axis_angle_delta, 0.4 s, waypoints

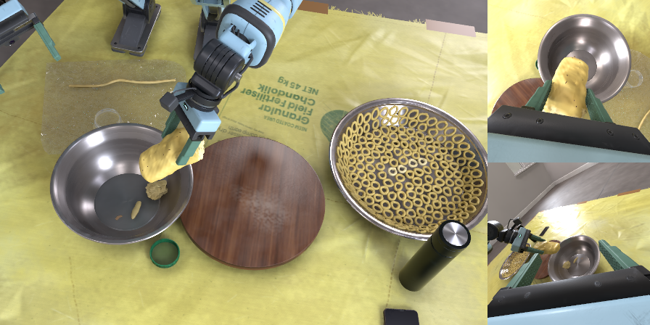R 466 -180 329, 66 66 -36, 61 -75 -27, 110. L 506 107 213, 32 -34 -88, -82 -57 -7, 63. Camera 1102 250 1124, -54 0 -84, -13 99 8

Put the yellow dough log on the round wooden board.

right position: 0.0 0.0 0.0
left position: 0.0 9.9 -0.3; rotation: 0.00 -0.04 1.00 6.6; gripper: 6.0
